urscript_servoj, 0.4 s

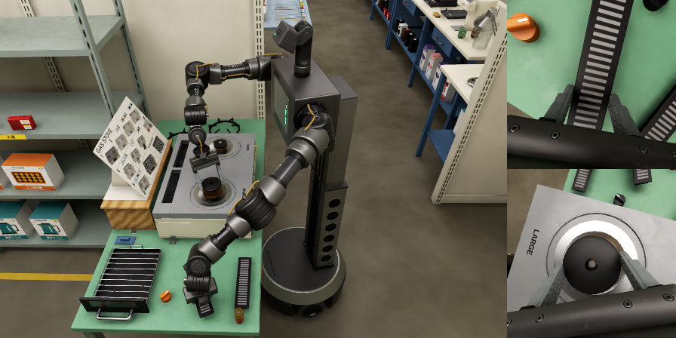R joints 95 0 -104 90 -51 11 -102, 466 114 1080, -12 42 -90, 96 27 0, 82. L joints 77 44 -124 42 -44 39 24, 570 523 898, 5 -29 -96, -99 -17 0, 53. Torso joints 886. Base. Camera 491 1264 2120, -14 -75 -65, -98 21 -4
servoj([1.6507, -0.0014, -1.8236, 1.5671, -0.8817, 0.1916, -1.7839]) # right
rq_move(65) # right
servoj([1.3464, 0.7606, -2.1716, 0.7398, -0.7644, 0.6795, 0.4109]) # left
rq_move(132) # left
set_torso([0.886])
set_base([0.000, 0.000, 0.0000])

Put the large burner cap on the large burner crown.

servoj([1.6337, -0.0017, -1.8344, 1.5641, -0.8720, 0.1775, -1.7939]) # right
rq_move(88) # right
servoj([1.3472, 0.7620, -2.1707, 0.7421, -0.7648, 0.6790, 0.4108]) # left
rq_move(155) # left
set_base([0.000, 0.000, 0.0004])
